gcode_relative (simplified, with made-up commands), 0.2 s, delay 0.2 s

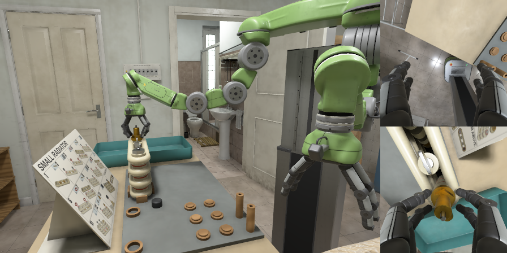R 470 -560 205, 0 0 -100, 70 -72 0, 49, tips 18 -32 146, 18 32 147, -18 34 146, -18 -33 146. L 460 251 211, 0 0 -100, 0 -100 0, 126, tips 18 74 147, 18 -74 147, -18 -74 147, -18 74 147. Base. Camera 925 391 458, -62 -75 -21, -77 64 -2

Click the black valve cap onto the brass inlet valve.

T1 G91 G1 X-0.1 Y0.0 Z0.5 A0.0 B0.0 C0.0 S48.0
T2 G91 G1 X0.4 Y0.2 Z-0.2
